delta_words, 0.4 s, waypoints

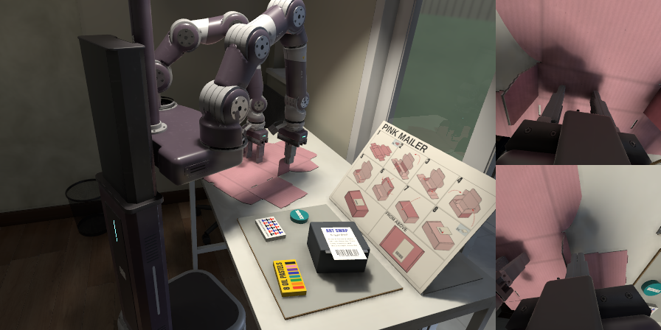R 170 540 1095, -2 100 2, 68 2 -73, 0. L 48 595 1219, 0 100 0, 69 0 -73, 50. Base. Camera 1433, 2 46 89, 100 -4 0

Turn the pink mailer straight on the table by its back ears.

R left 5 up 26 away 7 tipnear 1 tipright 1 open 32 L left 7 up 71 away 9 tipaway 0 close 12 B500500500
